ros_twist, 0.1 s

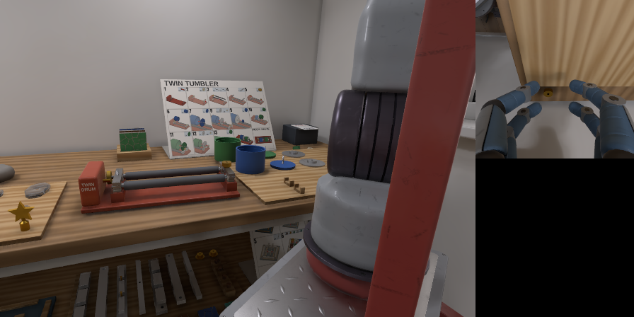R 370 -497 84, -13 -34 -93, 90 -43 3, 42, tips 18 -29 146, 18 29 147, -18 29 146, -18 -29 146. Base. Camera 205 420 290, 60 -75 -28, -78 -63 3

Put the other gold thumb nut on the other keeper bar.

twist: {linear: {x: -0.133, y: -0.195, z: -0.070}, angular: {x: -0.14, y: 0.10, z: 0.28}}
gripper: {position: 0.043}
thumb: {thumb_x: 0.000, thumb_y: 0.000, thumb_z: 0.000}
index: {index_x: 0.000, index_y: 0.000, index_z: 0.000}
middle: {middle_x: 0.000, middle_y: 0.000, middle_z: 0.000}
ring: {ring_x: 0.000, ring_y: 0.000, ring_z: 0.000}
cmd_vel: {linear: {x: 0.000, y: 0.000}, angular: {z: 0.00}}
